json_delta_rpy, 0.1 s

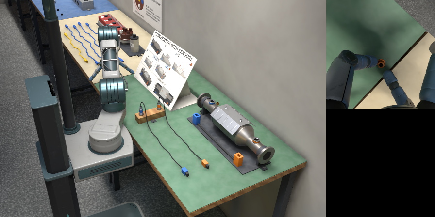R 267 597 28, 0 0 -100, 6 100 0, 22, tips 0 -21 156, 122 0 140, 0 20 156, -123 0 139. Base. Camera -210 -1246 1118, 33 75 -57, 92 -40 0

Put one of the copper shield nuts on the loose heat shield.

{"arm": {"position": {"x": 0.5, "y": 0.2, "z": -3.1}, "grip": 0.16}}
